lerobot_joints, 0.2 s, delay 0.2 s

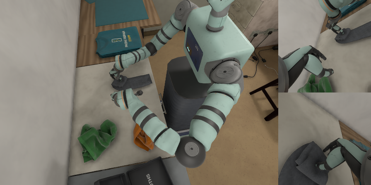R joints 43 10 -26 94 56 -144 127, 515 -105 853, -14 10 -99, 78 -60 -17, 26, tips 13 12 104, 13 66 105, 5 36 62. L joints 73 65 -66 110 94 -58 28, 506 134 961, 0 0 -100, -64 77 0, 22, tips 13 -15 104, 13 -64 105, 6 -36 62. Torso joints 249. Base. Camera 426 501 1648, -4 -51 -86, -98 17 -5
{"right_j1.pos": 42.6, "right_j2.pos": 9.8, "right_j3.pos": -26.4, "right_j4.pos": 93.6, "right_j5.pos": 56.1, "right_j6.pos": -144.2, "right_j7.pos": 126.7, "right_grip.pos": 33, "right_thumb_x.pos": 13.2, "right_thumb_y.pos": 12.3, "right_thumb_z.pos": 104.1, "right_index_x.pos": 12.8, "right_index_y.pos": 66.3, "right_index_z.pos": 105.3, "right_middle_x.pos": 5.5, "right_middle_y.pos": 36.4, "right_middle_z.pos": 62.2, "left_j1.pos": 73.2, "left_j2.pos": 65.0, "left_j3.pos": -65.9, "left_j4.pos": 109.5, "left_j5.pos": 93.7, "left_j6.pos": -57.8, "left_j7.pos": 28.1, "left_grip.pos": 28, "left_thumb_x.pos": 13.0, "left_thumb_y.pos": -15.0, "left_thumb_z.pos": 104.0, "left_index_x.pos": 12.8, "left_index_y.pos": -63.7, "left_index_z.pos": 105.1, "left_middle_x.pos": 5.6, "left_middle_y.pos": -36.3, "left_middle_z.pos": 62.2, "t1.pos": 248.8, "forward.pos": 0.0, "left.pos": 0.0, "turn_left.pos": 0.0}

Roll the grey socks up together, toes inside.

{"right_j1.pos": 43.3, "right_j2.pos": 12.4, "right_j3.pos": -29.5, "right_j4.pos": 93.0, "right_j5.pos": 57.8, "right_j6.pos": -141.3, "right_j7.pos": 128.1, "right_grip.pos": 30, "right_thumb_x.pos": 13.0, "right_thumb_y.pos": 14.5, "right_thumb_z.pos": 104.5, "right_index_x.pos": 12.8, "right_index_y.pos": 64.2, "right_index_z.pos": 105.3, "right_middle_x.pos": 5.5, "right_middle_y.pos": 36.6, "right_middle_z.pos": 61.6, "left_j1.pos": 73.2, "left_j2.pos": 65.0, "left_j3.pos": -65.9, "left_j4.pos": 109.3, "left_j5.pos": 93.9, "left_j6.pos": -57.8, "left_j7.pos": 28.0, "left_grip.pos": 28, "left_thumb_x.pos": 13.2, "left_thumb_y.pos": -15.0, "left_thumb_z.pos": 104.1, "left_index_x.pos": 13.0, "left_index_y.pos": -63.7, "left_index_z.pos": 105.0, "left_middle_x.pos": 4.8, "left_middle_y.pos": -36.2, "left_middle_z.pos": 61.7, "t1.pos": 248.5, "forward.pos": -0.1, "left.pos": 0.0, "turn_left.pos": 0.0}
